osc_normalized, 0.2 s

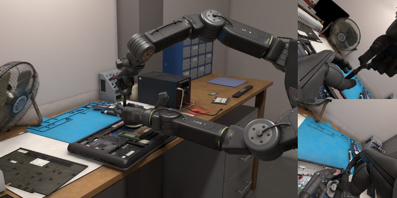R 661 -243 143, -1 3 -100, 41 -91 -3, 4, tips 14 27 90, 15 49 92, 5 38 53, -9 36 47, -18 35 43. L 663 -235 110, 23 -97 0, -97 -23 0, 23, tips 13 -22 105, 20 -57 106, 5 -57 105, -8 -34 55, -18 -33 50. Camera 730 846 450, -14 -95 -28, -99 14 0

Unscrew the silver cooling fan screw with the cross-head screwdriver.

[0.004, 0.001, -0.003, -0.029, -0.015, 0.014, 1.00, 0.000, 0.000, 0.000, 0.000, 0.000, 0.000, 0.000, 0.000, 0.000, 0.000, 0.000, 0.000, 0.000, 0.000, 0.000, 0.000, 0.000, 0.000, 0.000, 0.000, 0.000, 0.42, 0.000, 0.000, 0.000, 0.000, 0.000, 0.000, 0.000, 0.000, 0.000, 0.000, 0.000, 0.000, 0.000, 0.000, 0.000]
